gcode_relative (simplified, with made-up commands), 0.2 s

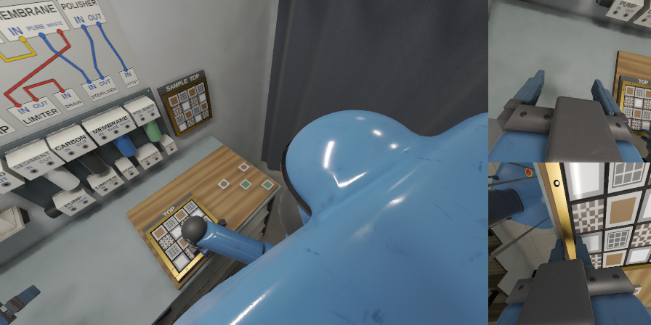R 317 -92 56, 0 0 -100, 100 -1 0, 24. L 491 330 269, 60 0 -80, 0 -100 0, 94. Base. Camera 82 -56 820, 43 -46 -77, -73 -68 0

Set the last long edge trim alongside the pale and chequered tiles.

T1 G91 G1 X0.0 Y0.0 Z0.4 A0.0 B0.0 C0.0 S30.2
